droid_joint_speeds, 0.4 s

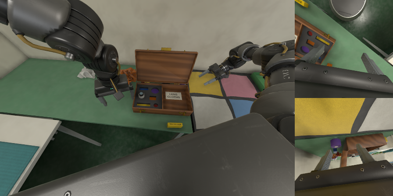R joints 92 60 -133 48 -51 75 8, 492 -561 96, 10 74 -67, -99 13 0, 72. L joints 138 -3 -125 121 -36 25 -149, 386 29 247, 0 0 -100, 0 100 0, 110. Torso joints 729. Base. Camera 119 -21 613, 54 -17 -83, -29 -96 0

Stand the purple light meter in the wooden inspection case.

[-0.45, -0.62, -0.23, -0.83, 0.66, 0.64, 0.29, 0.35, 0.00, 0.00, 0.00, 0.00, 0.00, 0.00, 0.00, 0.00, 0.000, 0.000, 0.000, 0.000]
